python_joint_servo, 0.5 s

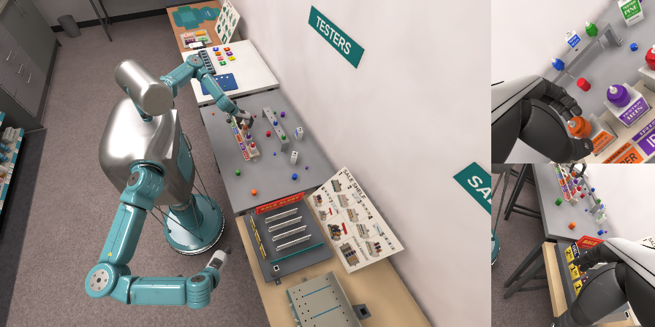R joints 124 116 -114 107 113 -80 -67, 279 -484 188, 0 0 -100, 51 86 0, 96, tips 15 -12 123, 21 106 124, 4 106 125. L joints 80 69 -100 126 32 -66 85, 442 301 100, -1 0 -100, -98 -19 1, 36, tips 15 -22 124, 24 -72 126, 6 -72 125. Torso joints 344. Base. Camera 380 -660 1114, 3 56 -83, 100 -9 -2
right.servo_j([2.166, 2.018, -1.990, 1.875, 1.972, -1.400, -1.172])
right.gripper.move(0.096)
right.move_thumb(0.015, -0.012, 0.123)
right.move_index(0.021, 0.106, 0.124)
right.move_middle(0.004, 0.106, 0.125)
left.servo_j([1.397, 1.202, -1.743, 2.198, 0.563, -1.157, 1.481])
left.gripper.move(0.036)
left.move_thumb(0.015, -0.022, 0.124)
left.move_index(0.024, -0.072, 0.126)
left.move_middle(0.006, -0.072, 0.125)
torso.move(0.344)
base.move(0.000, 0.000, 0.000)

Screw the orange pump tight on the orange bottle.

right.servo_j([2.166, 2.019, -1.989, 1.877, 1.972, -1.400, -1.171])
left.servo_j([1.360, 0.961, -1.669, 2.117, 0.671, -1.704, 2.098])
left.move_thumb(0.016, -0.022, 0.124)
